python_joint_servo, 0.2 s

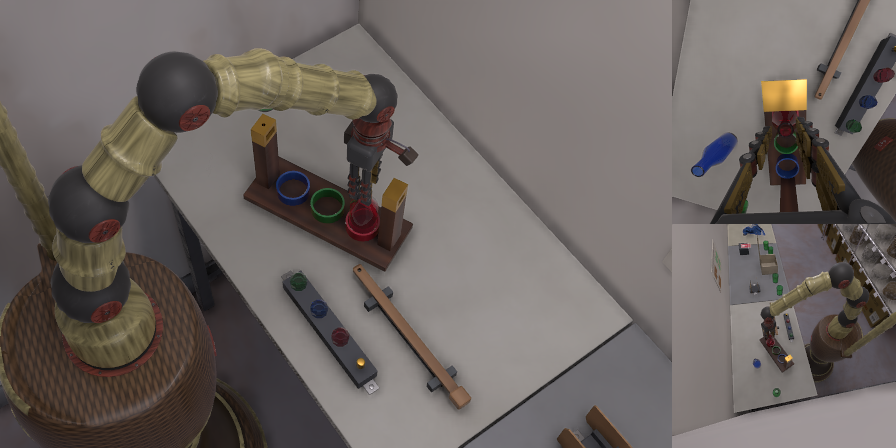R joints -13 12 25 95 0 48 -118, 571 123 186, 0 0 -100, -76 -66 0, 39. Torso joints 266. Base. Camera 178 -769 1756, 17 46 -87, 95 -33 1
arm.servo_j([-0.223, 0.208, 0.433, 1.659, -0.002, 0.834, -2.061])
arm.gripper.move(0.039)
torso.move(0.266)
base.move(0.000, 0.000, 0.000)

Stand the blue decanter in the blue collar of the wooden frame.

arm.servo_j([-0.280, 0.254, 0.405, 1.592, -0.004, 0.885, -2.003])
arm.gripper.move(0.049)
